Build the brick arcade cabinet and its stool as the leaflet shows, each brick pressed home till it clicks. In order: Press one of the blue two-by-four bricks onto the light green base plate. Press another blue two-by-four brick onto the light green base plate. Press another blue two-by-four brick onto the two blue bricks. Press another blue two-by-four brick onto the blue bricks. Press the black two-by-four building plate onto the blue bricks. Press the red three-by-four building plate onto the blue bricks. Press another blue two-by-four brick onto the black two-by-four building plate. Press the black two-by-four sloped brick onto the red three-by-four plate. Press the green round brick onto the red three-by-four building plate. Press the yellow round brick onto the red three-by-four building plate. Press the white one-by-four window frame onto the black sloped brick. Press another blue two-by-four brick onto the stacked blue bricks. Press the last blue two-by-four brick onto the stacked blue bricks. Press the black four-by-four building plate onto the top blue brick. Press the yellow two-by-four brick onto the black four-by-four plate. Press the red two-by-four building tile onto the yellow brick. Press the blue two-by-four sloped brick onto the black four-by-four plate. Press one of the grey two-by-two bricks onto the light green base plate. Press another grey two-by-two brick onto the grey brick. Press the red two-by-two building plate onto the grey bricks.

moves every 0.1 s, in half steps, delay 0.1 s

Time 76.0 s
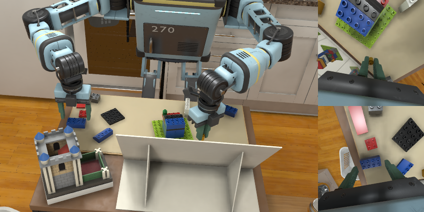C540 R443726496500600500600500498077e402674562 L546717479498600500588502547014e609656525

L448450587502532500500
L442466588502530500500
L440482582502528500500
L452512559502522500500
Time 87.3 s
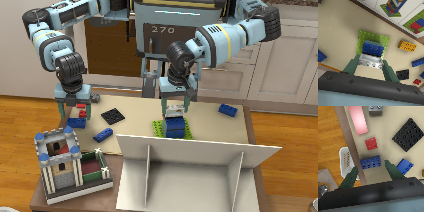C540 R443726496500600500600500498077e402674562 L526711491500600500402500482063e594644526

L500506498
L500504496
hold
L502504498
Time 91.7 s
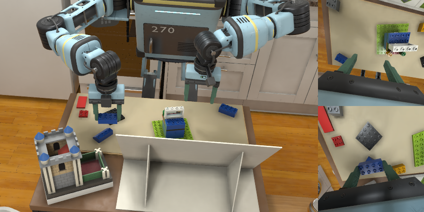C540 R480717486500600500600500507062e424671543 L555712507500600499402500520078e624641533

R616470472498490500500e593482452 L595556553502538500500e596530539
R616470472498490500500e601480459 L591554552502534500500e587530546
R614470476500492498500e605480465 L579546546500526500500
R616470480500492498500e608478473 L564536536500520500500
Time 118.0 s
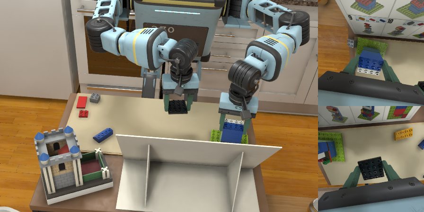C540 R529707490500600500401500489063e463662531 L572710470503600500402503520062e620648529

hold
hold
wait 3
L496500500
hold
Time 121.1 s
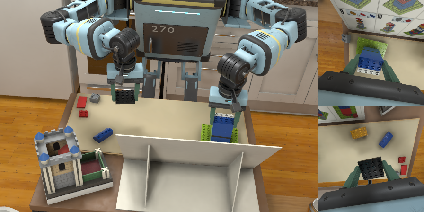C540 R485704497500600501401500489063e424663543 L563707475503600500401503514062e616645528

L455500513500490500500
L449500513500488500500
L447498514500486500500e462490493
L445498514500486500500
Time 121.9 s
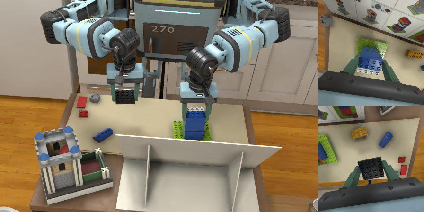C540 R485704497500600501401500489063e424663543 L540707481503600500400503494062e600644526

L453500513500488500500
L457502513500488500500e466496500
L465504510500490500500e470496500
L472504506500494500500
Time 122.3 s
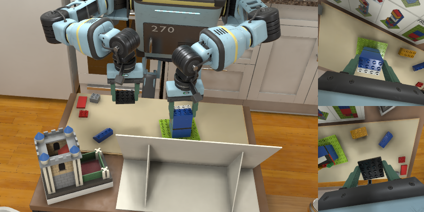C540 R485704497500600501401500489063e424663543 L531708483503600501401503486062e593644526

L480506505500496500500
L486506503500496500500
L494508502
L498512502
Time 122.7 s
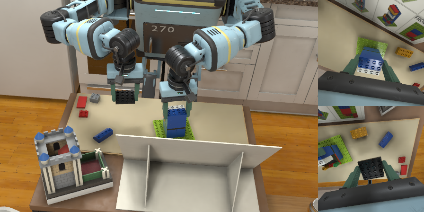C540 R485704497500600501401500489063e424663543 L527710484503600501402503483062e590645525

L500512502
L500512500
L498516500
L496518500
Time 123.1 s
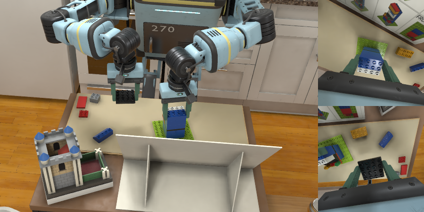C540 R486704497500600500401500489063e424663543 L528710484502600501402502483062e590646525

hold
L496518500
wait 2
L498524502
L500532502
L500542502
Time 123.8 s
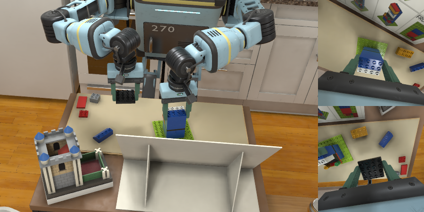C540 R485704497500600500401500489063e424663543 L528710484502600500401502483062e590646525

L502552504
L502554504
hold
L500554504
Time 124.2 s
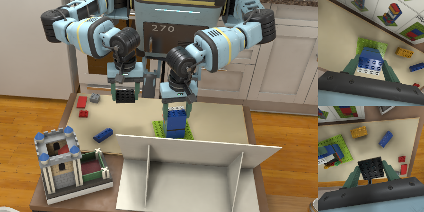C540 R485704498500600500401500489063e424663543 L528711484502600500402502483062e591646525

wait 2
L498552502
L498538502
L498524502
L498522502e496502500
hold
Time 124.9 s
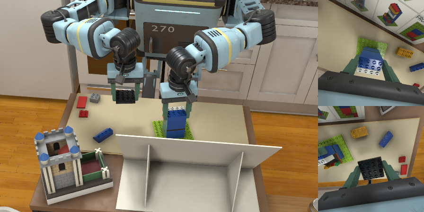C540 R485704497500600501401500489063e424663543 L528711484502600500402502483062e591646525

hold
hold
L498518502
L498516502502500498512
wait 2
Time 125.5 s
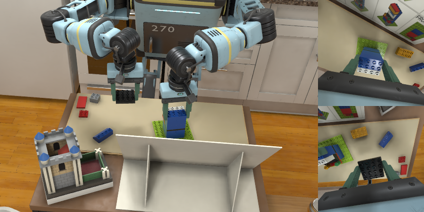C540 R485704497500600501401500489063e424663543 L527711484502600500402502483072e590646525

hold
hold
hold
hold
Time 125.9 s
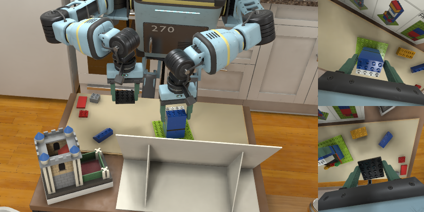C540 R485704497500600500401500489063e424663543 L527712485502600501402503483074e590646525

hold
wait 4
L500490500
L500478500500502500500
L504456498500512500500
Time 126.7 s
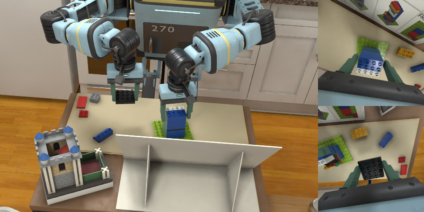C540 R485704497500600501401500489063e424663543 L527710484503600501401503483074e590645525

L512444497498524498470
R508498499 L541452487498540498500
R522496495500498500500 L570472477498554498500e552486505
R547494491 L584500472496560498500e566496506
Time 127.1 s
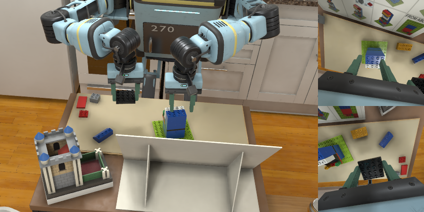C540 R487704497500600501401500489063e426663542 L536700482504600498401504512044e597641526

R565490486500496500500 L584518472494564498500e568510505
R585486482 L578528473496564498500e568520507
R604484479498494498500 L574532475496564500500e566520508
R612486477498492498500 L572534477496564502500
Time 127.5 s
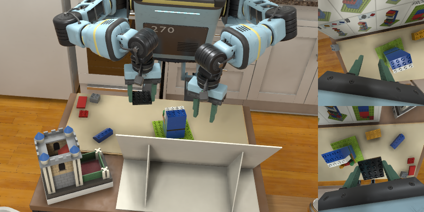C540 R508701492500600500401501485063e442661535 L555706475501600492421506561044e611644528

R610488477498494500500 L570534477494564502500
R594500480500496500500 L570534477494564502500
R571508485500496500500 L570532477496564504500
R539518491 L570532477498564504500e549530515
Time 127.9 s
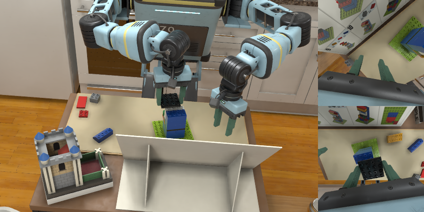C540 R527701488500600501402500481063e462659531 L570714470494599490458507590044e625651530

R512520497 L572536475496564504500e543528515
R500514500 L572538475496562506500e539530515
L574538477498560506500
R500502500 L570538479498552504500
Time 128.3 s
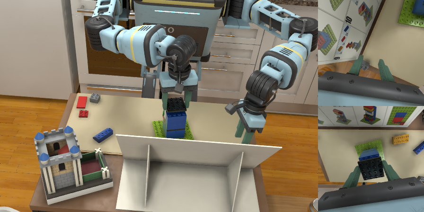C540 R527703488500600500402500481063e463661531 L586722465486599493501508600044e633658533

L557534482498540504500
L539528489500526502500
L520520493500516502500
L508510499
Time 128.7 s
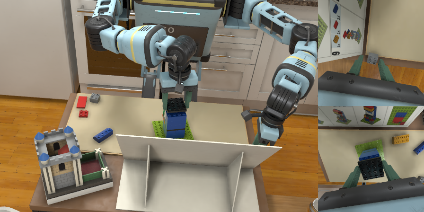C540 R527703488500600500402500481063e463661531 L593727462483598495518508598044e635663534

hold
L500500500
hold
R500502500
R502510498
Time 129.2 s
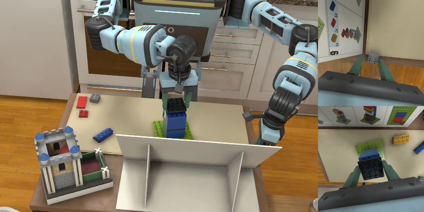C540 R527703488500600500402500481063e463661531 L593727462483598495519508598044e635663534

R502518496502500500500
R502518496
R500512498
R502506500
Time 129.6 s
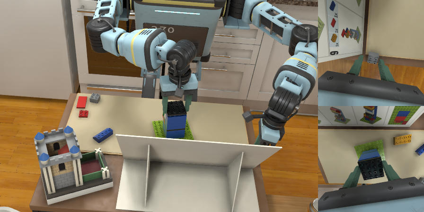C540 R527707487500600501402501481063e464663531 L593727462483598495519508598044e635663534

hold
hold
R502504502
R500504504e498494500
R498504504
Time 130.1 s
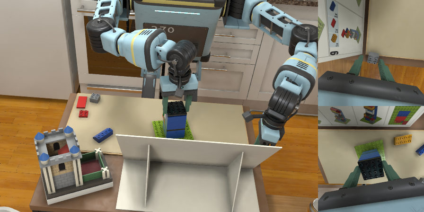C540 R527707487500600501402500481063e464662531 L593727462483598495519508598044e635663534

R496504502
R496504500
R498504498
hold
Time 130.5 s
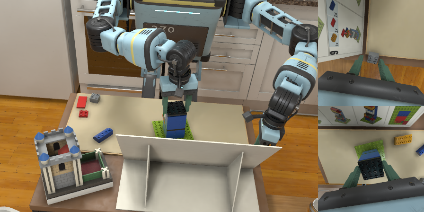C540 R527707488501600501402501481063e464662531 L593727462483598495519508598044e635663534

hold
R500506500
R498512500
R498520500
R498534500
R498546500
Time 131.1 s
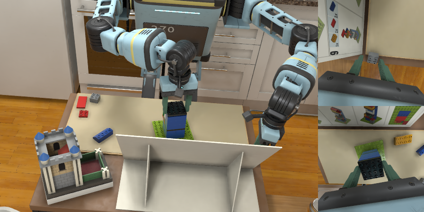C540 R527707488501600500402501481063e464662531 L593727462483598495519509598044e635663534

R498546500
R498538500
R498524500
R498510500
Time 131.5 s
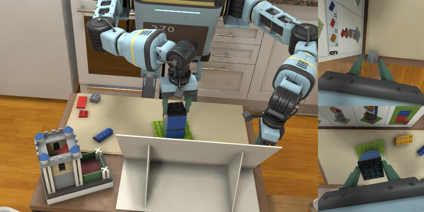C540 R528708488501600500402501481063e464663531 L593727463483598495519509598044e635663534

R498506500
hold
hold
hold
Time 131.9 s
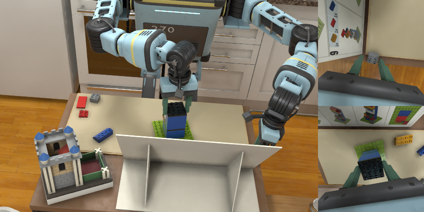C540 R528708488501600500402501481063e464663531 L593727462483598495519509598044e635663534

hold
R498504500
R498502500502500502512
R498500500
hold
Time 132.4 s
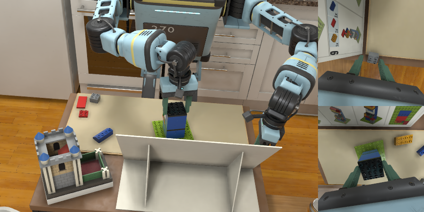C540 R527708487500600501402500481075e464663531 L593727462483598495519508598044e635663534

R500500500502500500500
hold
hold
R500490502
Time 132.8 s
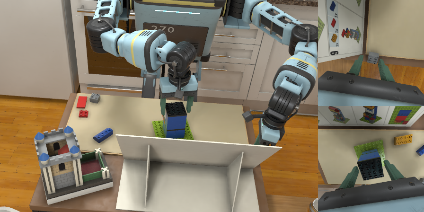C540 R527708487500600502402500481075e464663531 L593727462483598495519509598044e635663534

R498476502500500500503
R488456497
R470446494500502500500
R435460486e454474505
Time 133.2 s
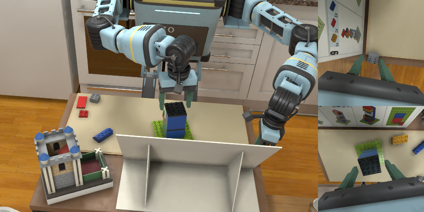C540 R523698487500600501402500482078e462659531 L593727462483598495519509598044e635663534

R405488476498502500500
R400528465498504500500
R412562462500504500500
R430586461500504500500
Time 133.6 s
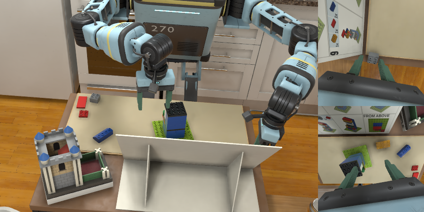C540 R504704481500600501401500484078e449661533 L593727462483598495519509598044e635663534

R447594460500504500500
R462586467
R472570476498502502500e494530504
R483548485e496516502
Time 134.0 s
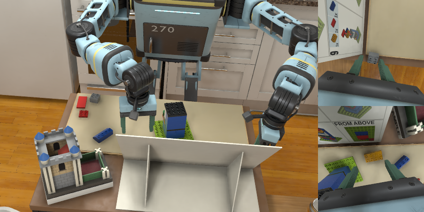C540 R495722474500600500401500486078e446670534 L593727462483598495519509598044e635663534

R490530493
R498514498
hold
hold
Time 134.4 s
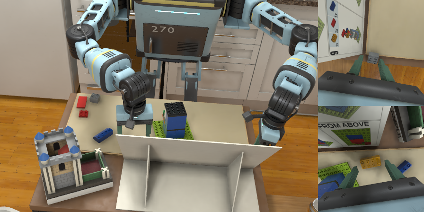C540 R494726473500600500401499486078e446672534 L593727462483598495519509598044e635663534

R500500500
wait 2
R500506500
R498514498
R498526498
R498532498500502500500
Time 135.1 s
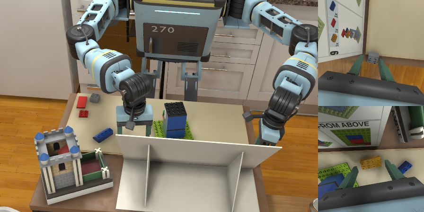C540 R494729472500600500401500486078e446673534 L593727462483598495519509598044e635663534

R500528500
R500518500500500500460
R500510500500500500460
R500504500500500500460
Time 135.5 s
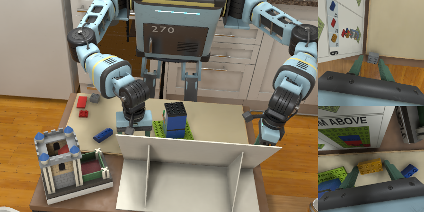C540 R494733472500600500401500487063e446675534 L593727462483598495519509598044e635663534

R500502500500500500490
R500500500500500500490
R500490500500500500490
R502476500
R512452505
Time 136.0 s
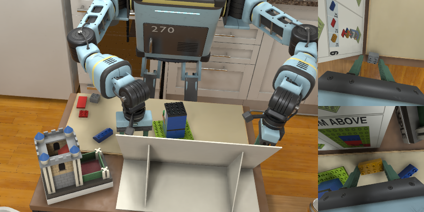C540 R494731472499600500401499487062e446674534 L593727462483598495519508598044e635663534

R525430512502498500500
R539410517502496500500e516450495
R551398523500496500500e522444493
R560396530500496500500e528446496
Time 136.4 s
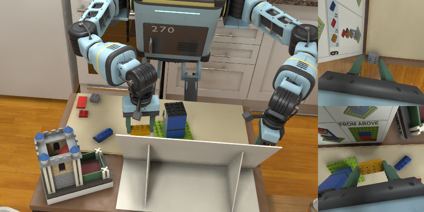C540 R501712476500600500401500485062e449665533 L593727462483598495519509598044e635663534

R569406541502494500500e536452496
R577430553
R582458564500496500500
R572490561
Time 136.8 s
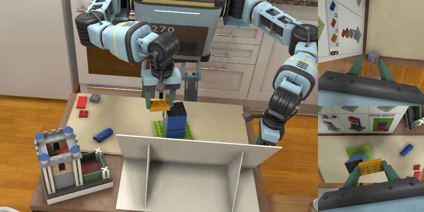C540 R518697487500600500402500482062e457657532 L593727462483598495519508598044e635663534

R557514552500498498500
R532526528
R511526509
R500516500
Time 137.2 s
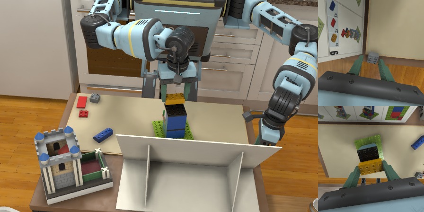C540 R526701494500600500402500481062e459660531 L593727462483598495519508598044e635663534

hold
hold
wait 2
R500502500
hold
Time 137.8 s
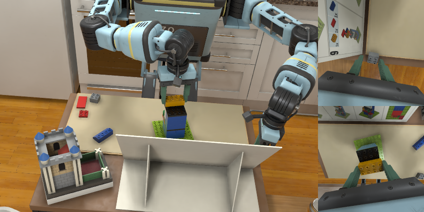C540 R526702493501600500402501481062e459661531 L593727462483598495519508598044e635663534

hold
hold
R502506498
R502512498500502502500
R502512498
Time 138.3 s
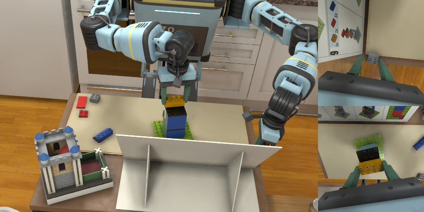C540 R526703493500600500402500481062e460661531 L593727462483598495519508598044e635663534

R500508498
R502508498
hold
R502508500
R500510502
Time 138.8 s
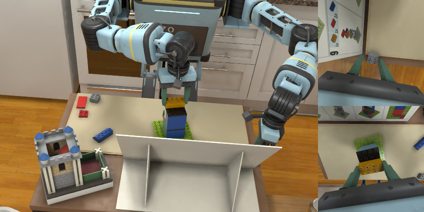C540 R526703493500600500402500482062e460661531 L593727462483598495519509598044e635663534

R498510502
hold
R496508500
R496508498
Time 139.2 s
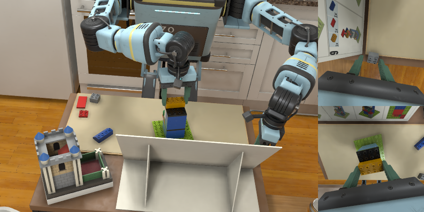C540 R527703493500600500402500482062e459662531 L593727462483598495519508598044e635663534

R496508496
R498508496
hold
R498508500
R498516500
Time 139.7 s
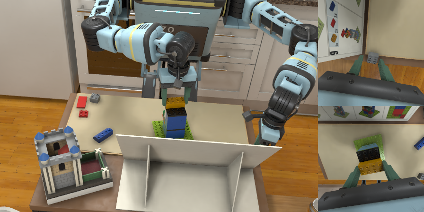C540 R527703493500600500402500482062e460662531 L593727462483598495519509598044e635663534

R498524498e498504500
R498536498
R498546498
R498542498
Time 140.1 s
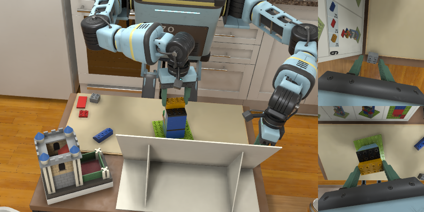C540 R527704493500600499402500482063e460661531 L593727463483598495519509598044e635663534

R498540498
R498526498
R498512498
R498508498
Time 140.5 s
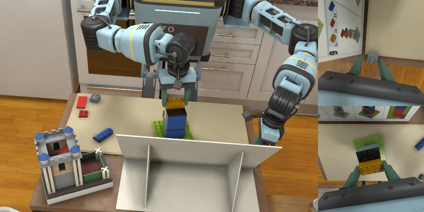C540 R527705493500600499402500482062e459662531 L593727462483598495519508598044e635663534

hold
hold
hold
hold
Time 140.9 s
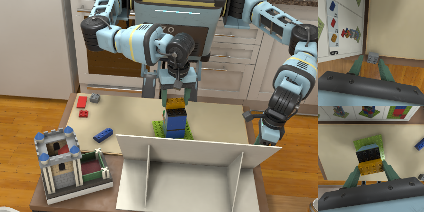C540 R527705493500600499402500482062e459662531 L593727462483598495519509598044e635663534

R498504498
R498502498502500502512
hold
R498500500
hold
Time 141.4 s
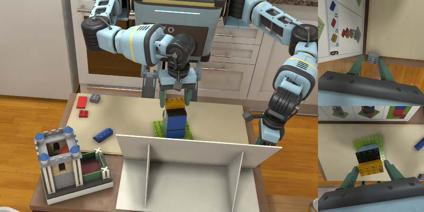C540 R526705493499600500402499482074e460662531 L593727462483598495519508598044e635663534

hold
hold
R500490500
R500476500
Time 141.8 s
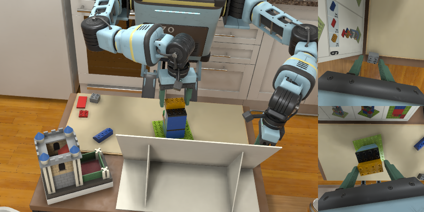C540 R526703493499600500402499482074e460661531 L593727462483598495519508598044e635663534

R496456502500508500500
R485444507500518500500e490464503
R453454517500530500500e449456511
R420478527500542500500e415472516
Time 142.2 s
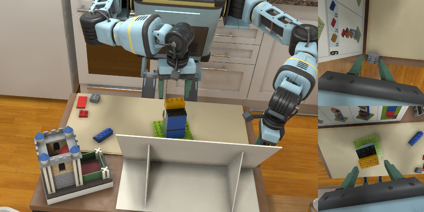C540 R520693496499600500400499499074e456654532 L594727462483598495519509598044e635663534

R398508533500552500500e390500525
R393532539500556500500e388518531
R395546539502560500500e389528539
R397550539502562500500e399528543
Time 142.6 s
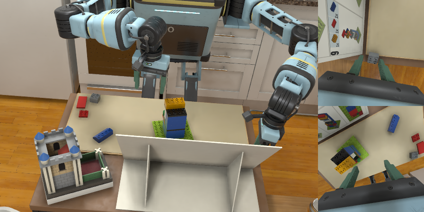C540 R500698503500600500406500535074e432656539 L593727462483598495519509598044e635663534

R399550539502564500500
R401548539500564500500
R401550539500564500500
R401550537500564500500
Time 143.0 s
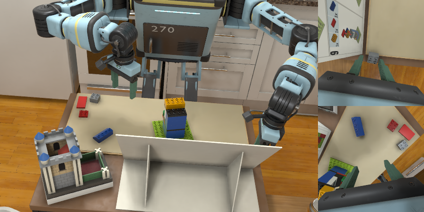C540 R478709511500600500433500575074e412662552 L593727462483598495519509598044e635663534

R399550539502562500500
R399548539500560500500e430516584
R401548537500556502500
R407548536500550502500
